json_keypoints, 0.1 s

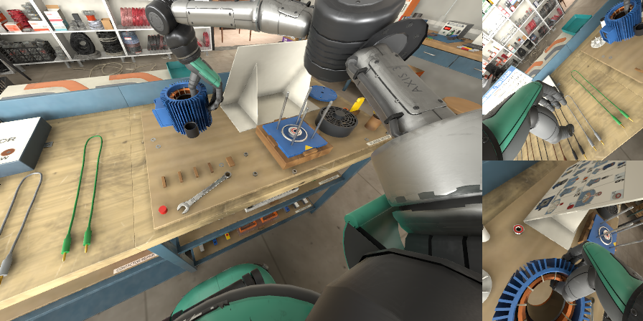R 603 -133 131, 0 26 -97, -3 -97 -26, 30, tips 21 27 124, 20 73 126, 3 71 126, -12 62 121, -28 64 110. L 381 325 274, -1 0 -100, -98 18 1, 40, tips 15 -19 124, 21 -74 126, 4 -75 125, -12 -75 122, -27 -77 109. Base. Head -25 43. Camera 139 -35 414, 56 -31 -77, -41 -91 6
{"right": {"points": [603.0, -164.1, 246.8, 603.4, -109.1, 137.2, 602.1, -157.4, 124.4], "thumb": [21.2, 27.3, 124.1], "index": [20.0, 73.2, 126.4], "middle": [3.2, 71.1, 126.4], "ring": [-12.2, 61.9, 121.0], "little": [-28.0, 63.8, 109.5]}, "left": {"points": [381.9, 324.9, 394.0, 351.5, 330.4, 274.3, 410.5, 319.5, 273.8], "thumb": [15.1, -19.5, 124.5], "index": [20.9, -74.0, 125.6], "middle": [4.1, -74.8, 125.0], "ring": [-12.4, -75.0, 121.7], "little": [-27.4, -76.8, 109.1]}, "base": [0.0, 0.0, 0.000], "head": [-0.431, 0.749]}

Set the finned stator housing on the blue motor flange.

{"right": {"points": [599.4, -169.9, 256.6, 600.4, -117.4, 147.3, 599.8, -151.1, 136.8], "thumb": [23.8, 78.7, 91.3], "index": [19.9, 34.5, 111.3], "middle": [4.6, 50.4, 118.3], "ring": [-11.6, 55.9, 119.2], "little": [-27.9, 64.2, 109.6]}, "left": {"points": [378.8, 325.2, 394.8, 348.7, 330.7, 275.0, 407.7, 319.8, 274.7], "thumb": [15.2, -19.2, 124.5], "index": [20.9, -74.1, 125.7], "middle": [4.1, -74.9, 124.9], "ring": [-12.4, -74.8, 121.7]}, "base": [0.0, -0.1, 0.000]}
